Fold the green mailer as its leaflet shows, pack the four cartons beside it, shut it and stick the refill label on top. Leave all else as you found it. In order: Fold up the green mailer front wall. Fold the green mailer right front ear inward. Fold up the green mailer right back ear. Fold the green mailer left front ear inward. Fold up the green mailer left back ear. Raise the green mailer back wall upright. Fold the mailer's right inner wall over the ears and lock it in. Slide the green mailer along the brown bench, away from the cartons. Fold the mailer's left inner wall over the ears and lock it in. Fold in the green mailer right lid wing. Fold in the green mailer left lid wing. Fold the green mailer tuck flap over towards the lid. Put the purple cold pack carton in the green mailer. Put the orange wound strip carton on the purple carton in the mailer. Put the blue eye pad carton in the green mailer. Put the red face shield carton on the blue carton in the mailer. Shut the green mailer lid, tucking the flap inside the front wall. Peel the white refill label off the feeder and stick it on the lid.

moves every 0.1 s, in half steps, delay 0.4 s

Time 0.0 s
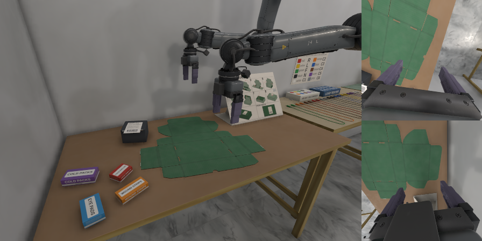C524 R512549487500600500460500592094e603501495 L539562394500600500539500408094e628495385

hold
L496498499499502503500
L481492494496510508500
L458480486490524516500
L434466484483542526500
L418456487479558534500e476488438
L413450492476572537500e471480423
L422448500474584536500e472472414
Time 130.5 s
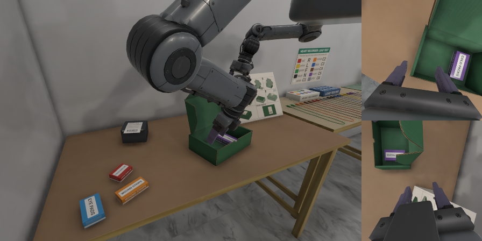C524 R569557485462591485429481567056e668488506 L531588400471591529568498574072e493503322

L414502454499436492500e524512477
L409502452499432490500e519518494
L399504447498422488500e511518507
L393504442498414488500
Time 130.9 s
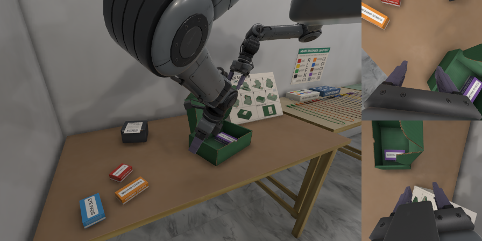C524 R569557485462591485429481567056e669489506 L511588388467593518538495592072e494495307

L393506442498410486500
L398512445498420488500
L406522450499438492500
L419536457498460494500
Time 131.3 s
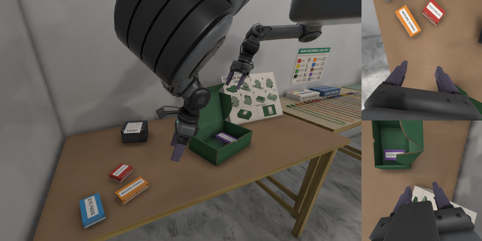C524 R569557485462591485429481567056e668489506 L490589377469595501486495599072e498497304

L432552465499482498500
L450550476500496500500
L477526488
L494506500
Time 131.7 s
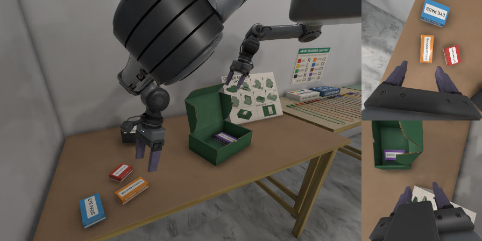C524 R569557485462591485429481567056e668489506 L468591364482597486433499574072e496498307

hold
hold
hold
L502520506
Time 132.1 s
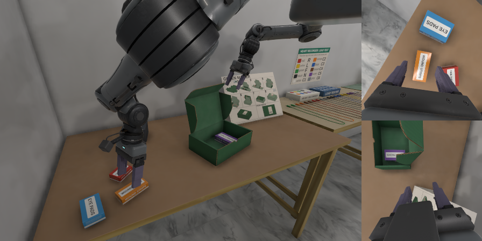C524 R569557485462591485429481567056e668489506 L457600359485598484427500568072e496499309

L505540509
L505542509
L501536504
L498532501
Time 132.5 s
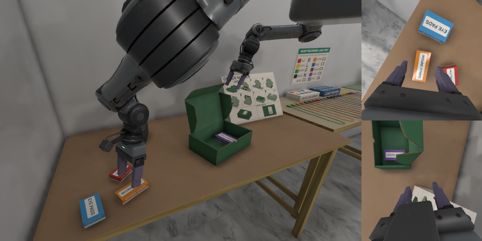C524 R569557485462591485429481567056e668489506 L457601359485597484427500569072e496499309

L501530502
L501518502
L500506500
hold
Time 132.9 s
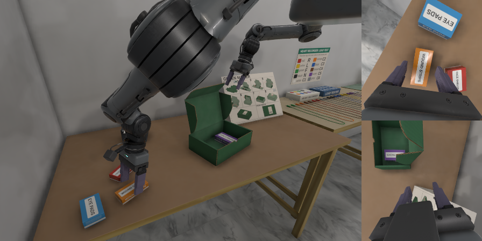C524 R569557485462591485429481567056e668489506 L457610360485597483427500569072e497503313

hold
L500500500500500500495
hold
hold
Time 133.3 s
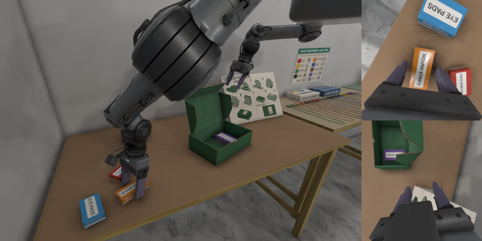C524 R569557485462591485429481567056e668489506 L457613360485597484427500569072e498505314

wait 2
L500500500500500500495
hold
L500500500500500500495
hold
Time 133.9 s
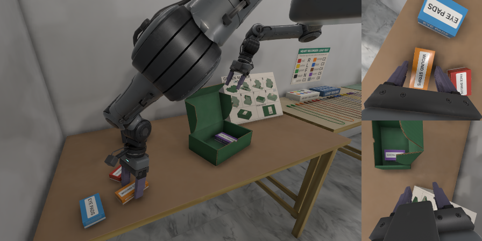C524 R569557485462591485429481567056e668489506 L457613360485597484427500569067e498505314

L500500500500500500495
hold
L500500500500500500495
hold
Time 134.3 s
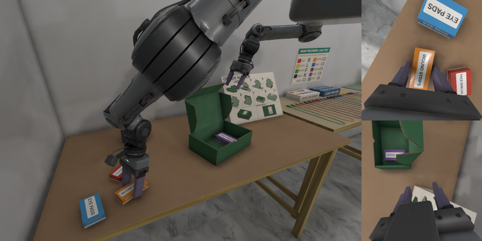C524 R569557485462591485429481567056e668489506 L457613360485597484427500569057e498505314

L500500500500500500495
hold
L500500500500500500495
hold
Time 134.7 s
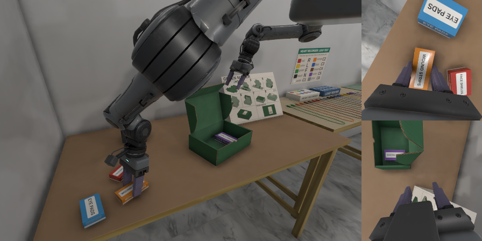C524 R569557485462591485429481567056e668489506 L457613360485597484427500569047e498505314

L500500500500500500495
L501494502
L503462503500500500504
L508428504
L523410513
L545410528500504500500
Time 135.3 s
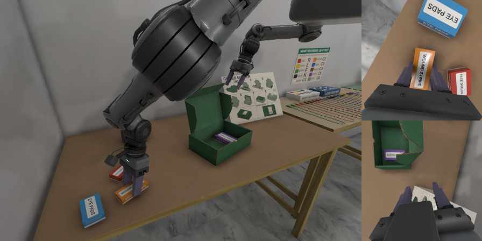C524 R569557485462591485429481567056e668489506 L457613360485597484427500569044e498505314

L570428540499524503500
L588452545499548503500
L603478551499570504500
L612494554500584506500
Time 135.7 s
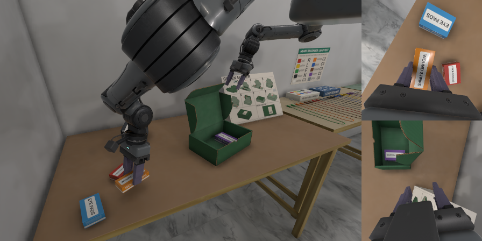C524 R569557484462591485429481567056e668489506 L460600362484597484427499569044e496500310

L617498555501588508500
L617498555501590508500
L619500556501588508500
L622500557502586508500
